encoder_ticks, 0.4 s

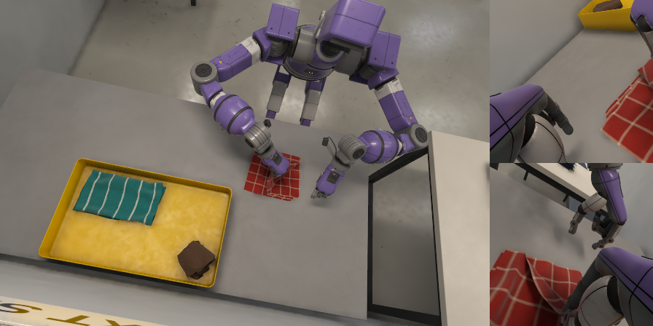R joints 117 48 -78 103 97 -61 -19, 527 -84 866, 0 0 -100, 32 95 0, 0, tips 14 40 124, 17 49 125, 6 45 63, -10 43 55. L joints 109 40 -68 112 53 -82 52, 565 83 869, 0 0 -100, -97 25 0, 30, tips 14 -15 125, 15 -78 125, 6 -43 74, -10 -41 66. Torso joints 290. Base. Camera 939 -240 1882, -38 4 -93, -20 97 12
3376,2592,1158,3225,3151,1351,1835,0,14,40,124,17,49,125,6,45,63,-10,43,55,3284,2507,1270,3322,2652,1120,2640,30,14,-15,125,15,-78,125,6,-43,74,-10,-41,66,290,0,0,2048

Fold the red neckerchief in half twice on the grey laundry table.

3371,2687,1154,3330,3089,1376,1970,1,18,63,114,22,26,113,6,44,63,-10,42,56,3300,2415,1231,3334,2565,966,2878,31,15,-15,125,15,-78,125,6,-43,74,-10,-41,67,290,0,0,2048
